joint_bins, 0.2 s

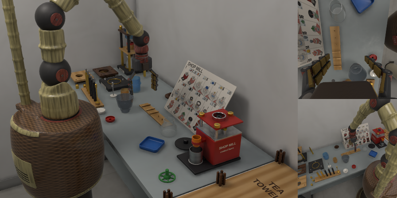R joints 6 2 38 104 -1 35 104, 490 -55 166, 0 -1 -100, -94 33 0, 117. Torso joints 260. Camera -686 -1222 907, 65 62 -43, 69 -73 -2

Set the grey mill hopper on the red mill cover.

108 130 131 128 130 124 125 227 128
